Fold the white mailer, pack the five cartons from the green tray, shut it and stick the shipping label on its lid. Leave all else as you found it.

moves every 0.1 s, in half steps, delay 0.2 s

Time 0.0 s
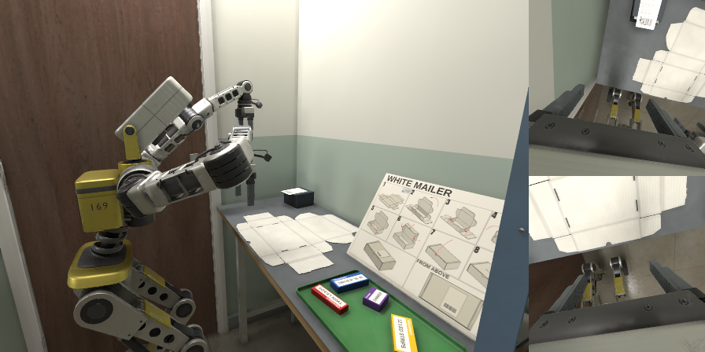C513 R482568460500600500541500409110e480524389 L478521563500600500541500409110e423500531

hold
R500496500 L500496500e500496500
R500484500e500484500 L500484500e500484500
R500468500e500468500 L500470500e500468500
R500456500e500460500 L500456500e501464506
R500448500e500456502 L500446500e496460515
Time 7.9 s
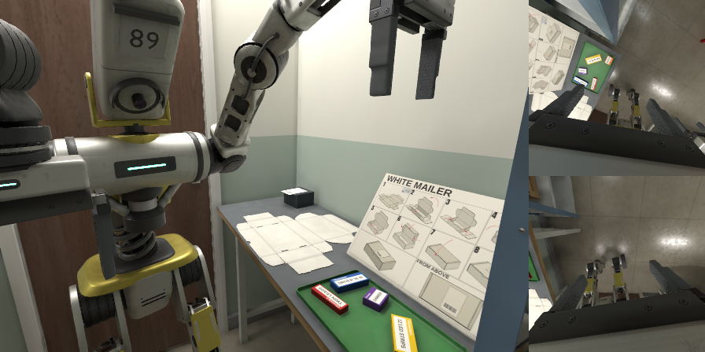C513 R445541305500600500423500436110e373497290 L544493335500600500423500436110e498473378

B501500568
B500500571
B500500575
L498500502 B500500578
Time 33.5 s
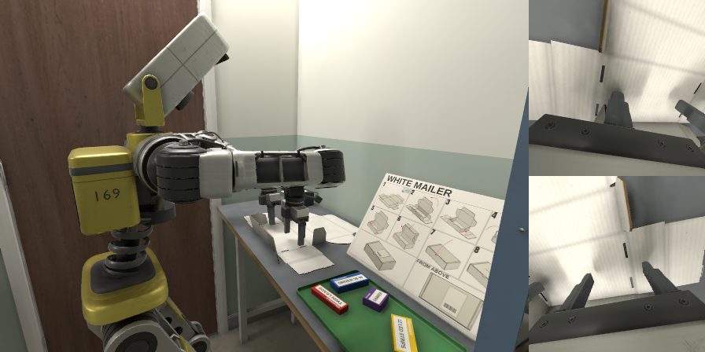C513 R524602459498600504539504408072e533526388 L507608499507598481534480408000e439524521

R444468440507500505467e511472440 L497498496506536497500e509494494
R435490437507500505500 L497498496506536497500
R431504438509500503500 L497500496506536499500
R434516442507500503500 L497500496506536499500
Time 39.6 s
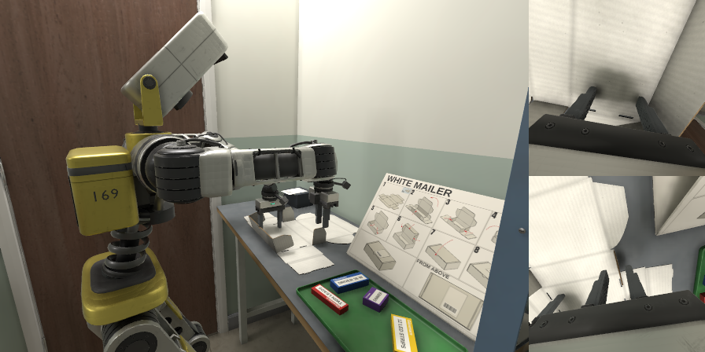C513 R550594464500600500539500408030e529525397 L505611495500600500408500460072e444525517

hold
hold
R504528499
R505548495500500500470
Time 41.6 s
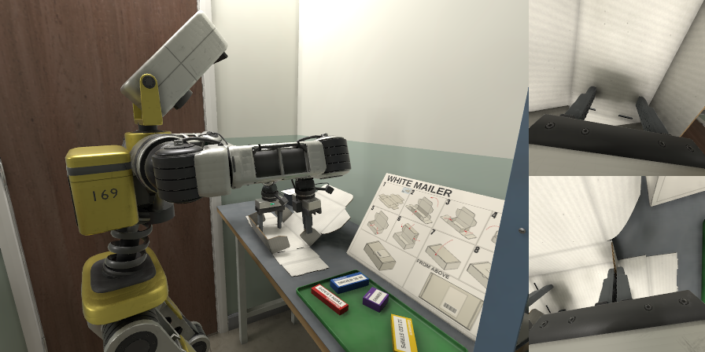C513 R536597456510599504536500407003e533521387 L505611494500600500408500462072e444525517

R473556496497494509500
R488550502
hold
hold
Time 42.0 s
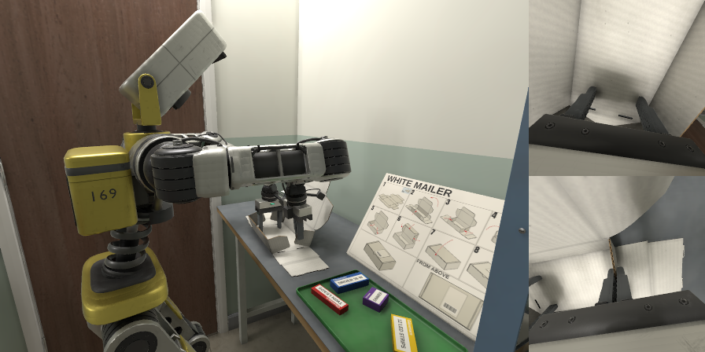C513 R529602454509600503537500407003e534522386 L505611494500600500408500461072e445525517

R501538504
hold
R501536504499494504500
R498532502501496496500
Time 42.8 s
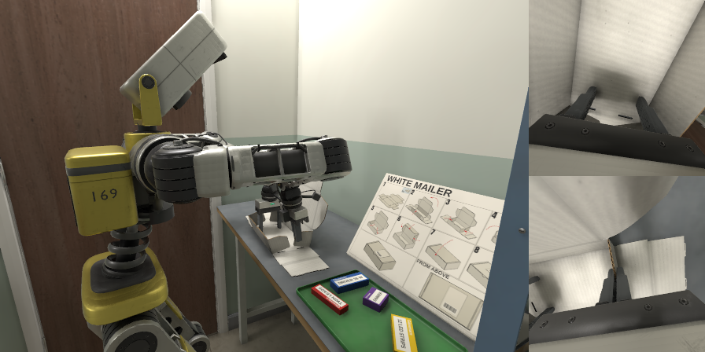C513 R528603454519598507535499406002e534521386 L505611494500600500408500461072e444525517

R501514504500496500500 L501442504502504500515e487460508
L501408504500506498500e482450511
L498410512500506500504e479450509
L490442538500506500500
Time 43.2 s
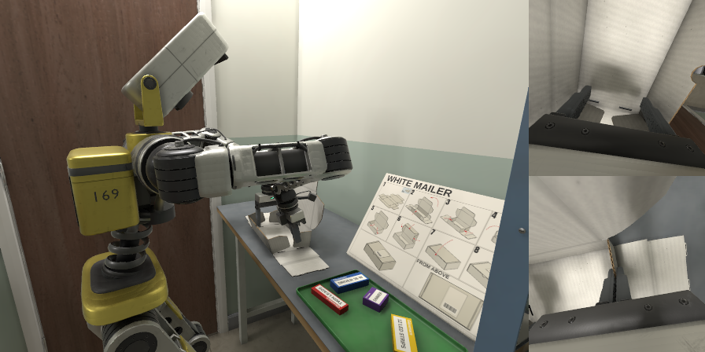C513 R527604454525597509536499407002e534521386 L505603495500600500407500463087e443521518

L483476559
L487496545498502500500
hold
L500504502
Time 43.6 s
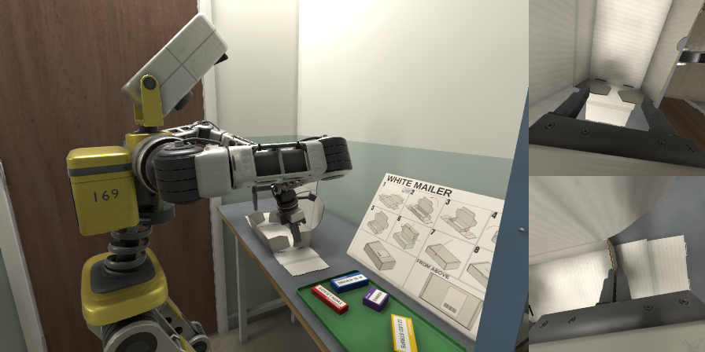C513 R527604454525597509535499406002e534521386 L502591504501600500406501467091e435514522

hold
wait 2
L502504502
hold
L502504502
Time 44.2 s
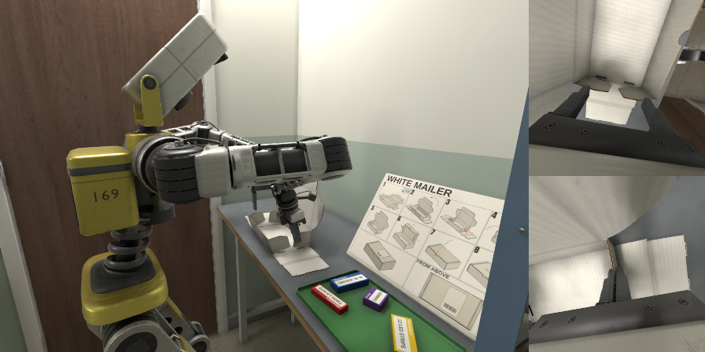C513 R527604454525597509536499407002e534521386 L502591504501600500406501467091e435515522

hold
hold
hold
L500510502
L498520502500498502500
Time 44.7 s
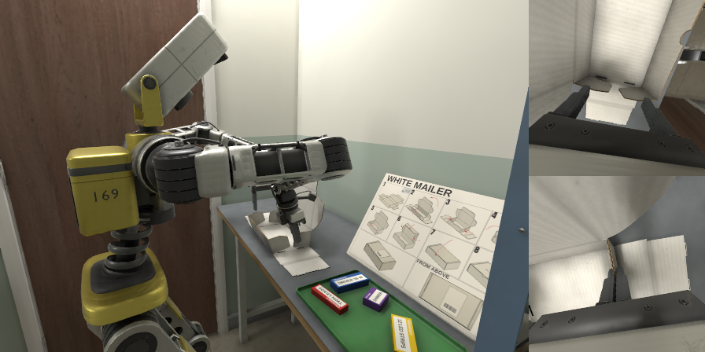C513 R527604454525597509536499407002e534521386 L502592504501600500406501467091e435515522

L498524502
L500522502
L502518502
R500512502498498502518 L500522500500500500496
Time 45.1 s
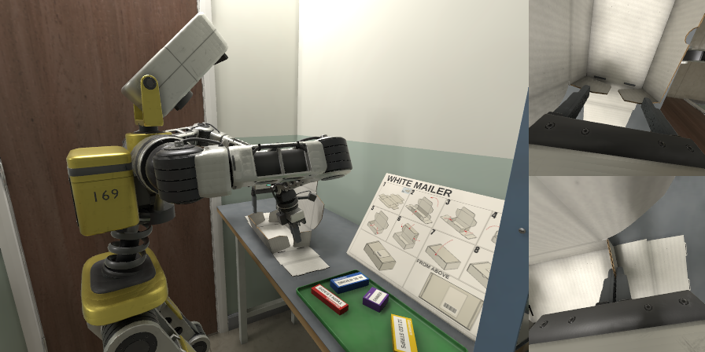C513 R527604454525597509536499407002e534521386 L502595505500600500406500466091e436516522

R500506502 L498522498
R500496500497498505523 L496524499500500500486
R496480499494500515500 L498524498
R489462498490502526528 L496524499498500500486
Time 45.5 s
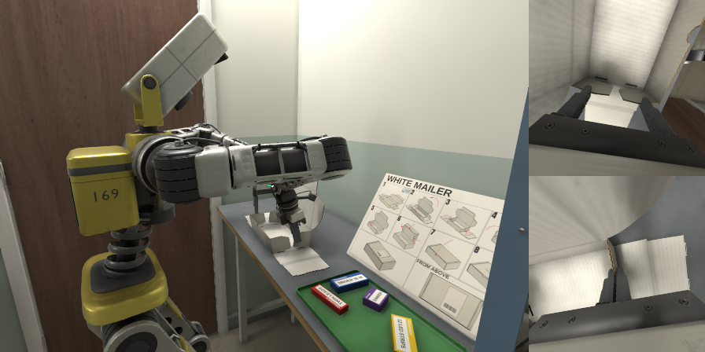C513 R528604454524597508536499407002e534521386 L503596505500600501406500466076e437517522

R489454496489504532500 L494530499
R490456489493504533512 L496532503
R501468455495500521500
R513478419497498507490e516478421
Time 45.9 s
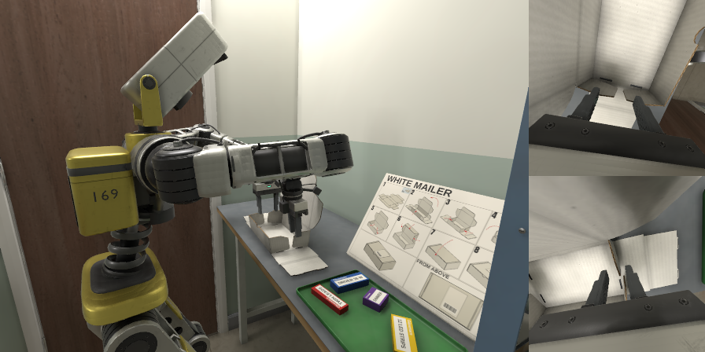C513 R525595452506600501535499406030e534519385 L503596505503600501406503466060e436517522

R523496405498496502500e513482405
R531512404500496502484
R536528407500496500500
R537540413498496500500
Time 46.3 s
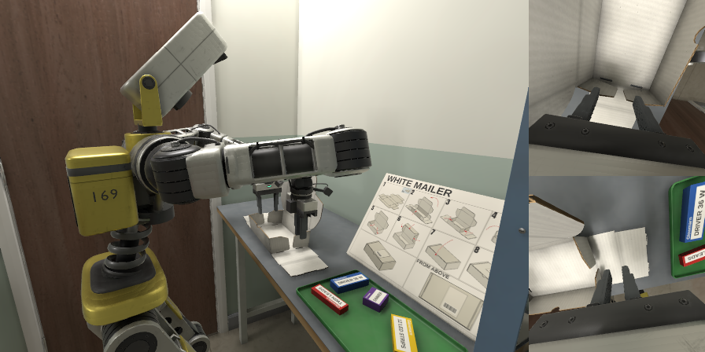C513 R528592435500600500536500407014e537516369 L503596505503600501406503466060e436518522

R531560428498496500500
R524570446498496500500
R514546471
R507516493
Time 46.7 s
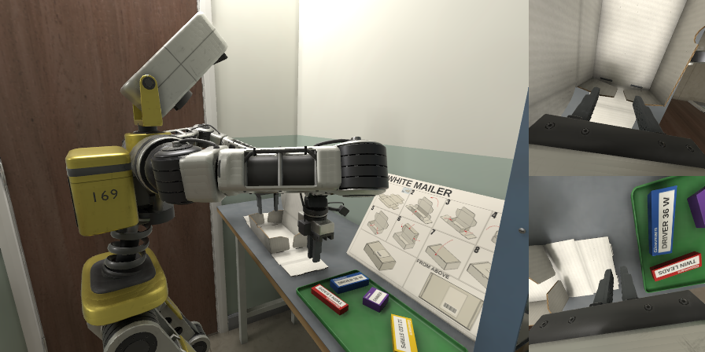C513 R535602416500600501539501408014e536520351 L503596505503600501406503466060e436518522

hold
hold
hold
hold
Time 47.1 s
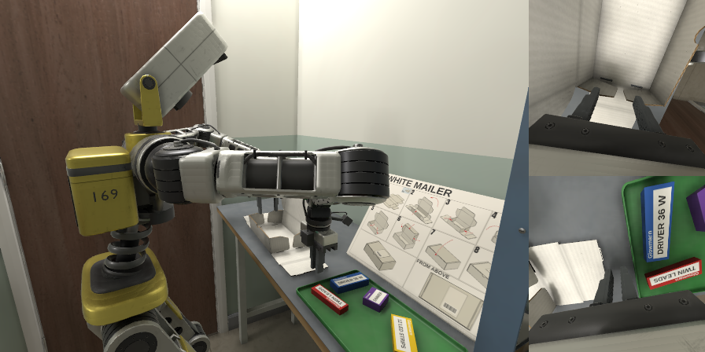C513 R536606414500600500540500408014e536522348 L503596505503600501406503466060e436518522

hold
R503500506
hold
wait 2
L496532501497500507496
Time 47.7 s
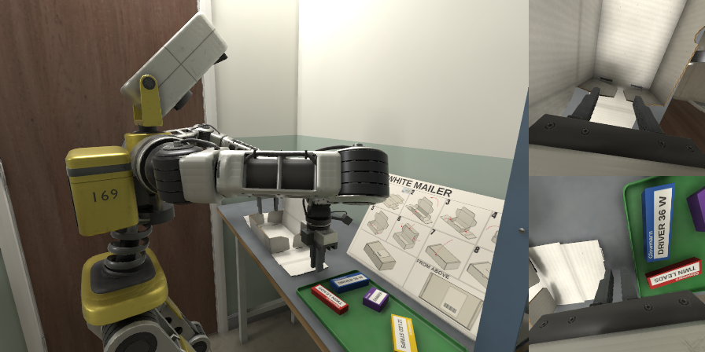C513 R536605414500600500540500408014e536522349 L503596505503600501406503466060e436518522

hold
L498528500
hold
L498528500499500504495
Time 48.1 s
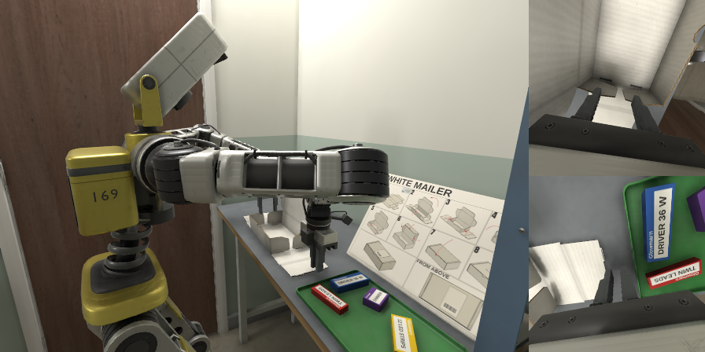C513 R536605414500600500540500408014e536522349 L503597505502600501406502466054e436518522

hold
R500502502
hold
hold
R496522501 L498528500
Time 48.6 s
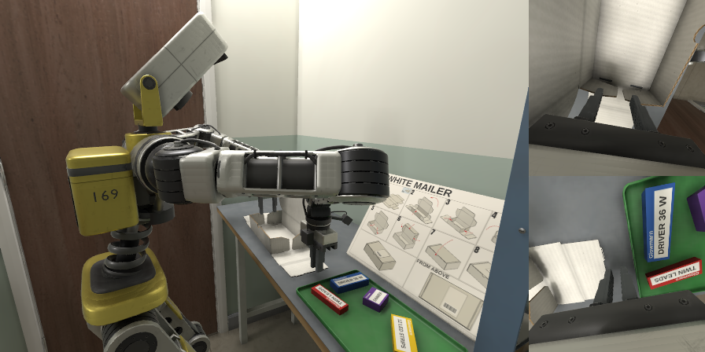C513 R535605414500600500540500408014e536522349 L503597505502600501406502466048e437518522

R492538499
R496534501e502510510 L500528502
R499524506e502506512
R500514512e502504514
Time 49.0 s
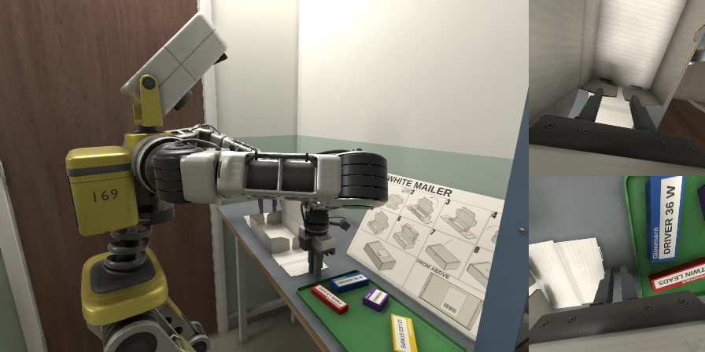C513 R534610414500600500540500408014e536524349 L503597505502600501406502466048e437518522

R498506514 L500528502
R498504512
R500504510502500500500
R500500510505498493500
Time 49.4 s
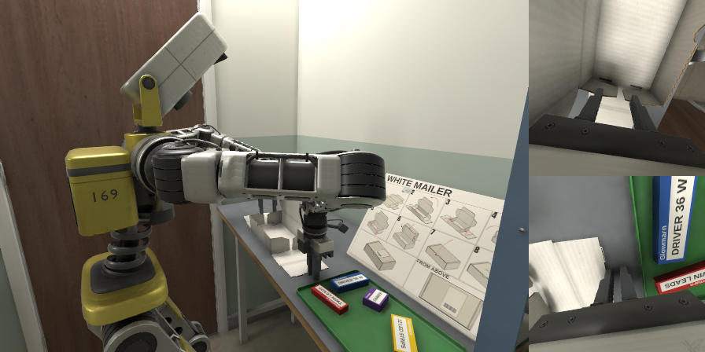C513 R534612415500600499540499408013e536524352 L503597505502600502406502466048e437518521

R500494510510498484500
R502488510517500477500
R502482512523500476500
R500480514527500479500
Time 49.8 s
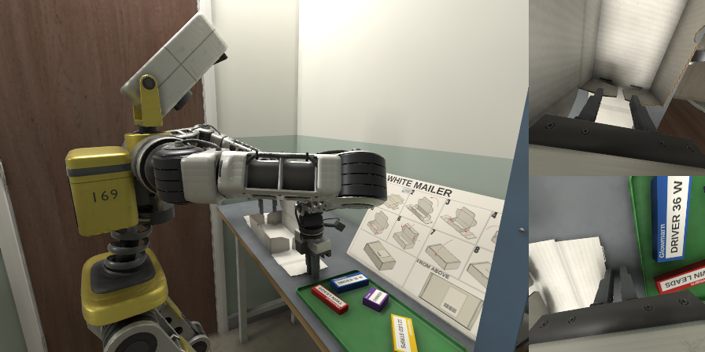C513 R533611415509600503540499408013e536524351 L503597505502600502406502466048e437518521

R499480516532502485500
R497486517536504498500
R494496515536504510500
R494502515537504514500
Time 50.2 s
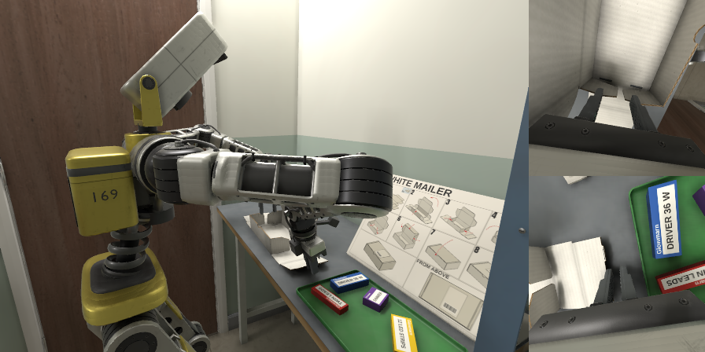C513 R533607417523595523539513409013e534524342 L503597505502600502406502466048e437518521

R495504517537504514500
R493504521537502514500
R492502526537502514500
R489498532528500512500
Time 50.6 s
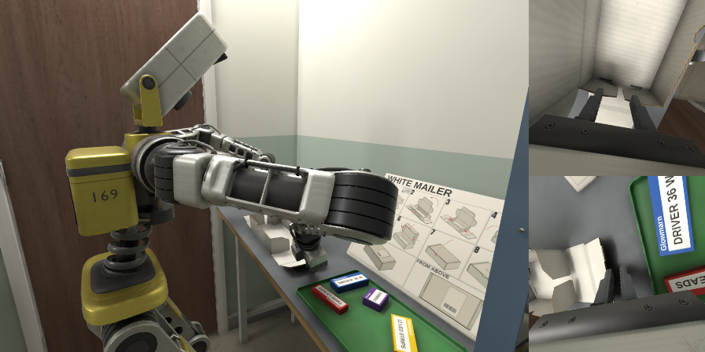C513 R532607418516587546532540414012e529528329 L503597505502600502406503466048e437518521

R491496532515498506500
R495496521507498503500
hold
hold
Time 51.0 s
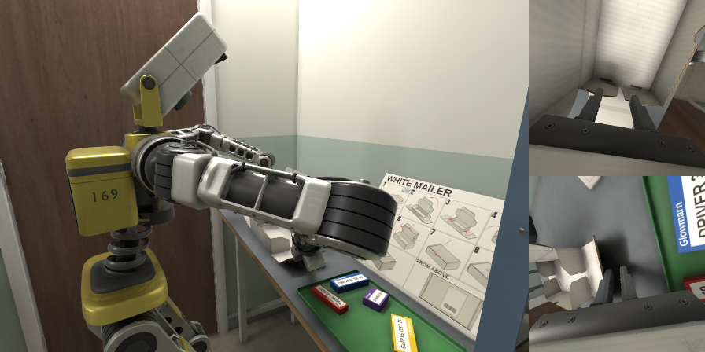C513 R531606423511579560529556422013e527530326 L503597505502600501406502466048e437518522

R497478519e508484513
R491456534498500500510
R489450542
R486456549500500500513
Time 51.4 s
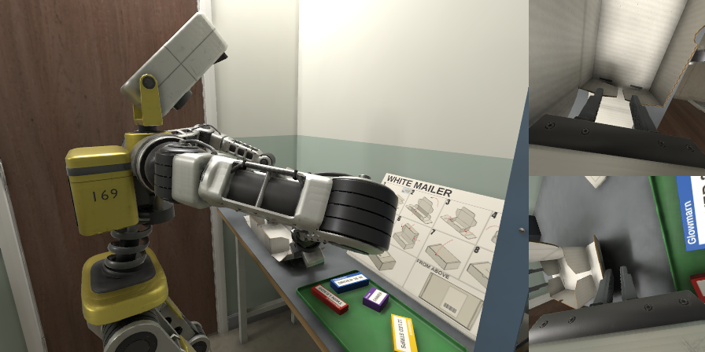C513 R530602425511579561528556422014e527529326 L503597505502600502406502466048e437518521

R485466555
R483478557500500502508
R480490562
R478502564
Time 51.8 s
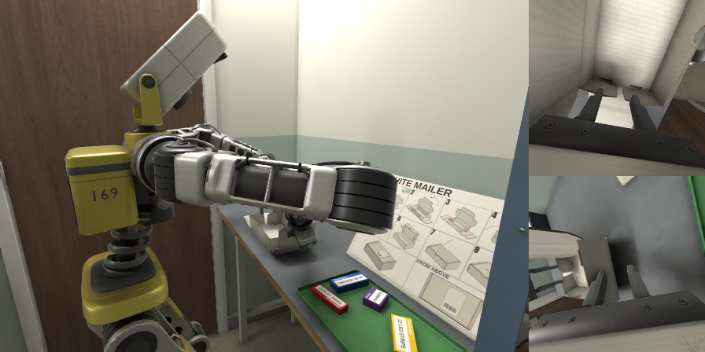C513 R526593435511579561528556422044e531526333 L503597505502600502406503466048e437518521

R480512562498500498500
R485518555494500499496e514510573
R490524540489500498500e510500565
R493522530485498494494
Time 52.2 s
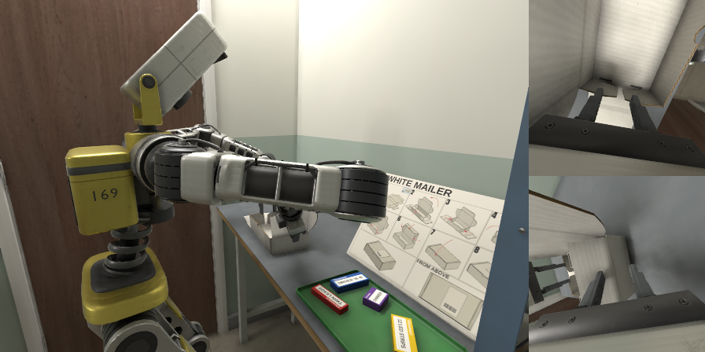C513 R522594448512579560528555422044e535529347 L503597505502600502406503466048e437518521

R498520523476500492500
R505514517468500489500
R509514509464500488500
R509514505464500488500
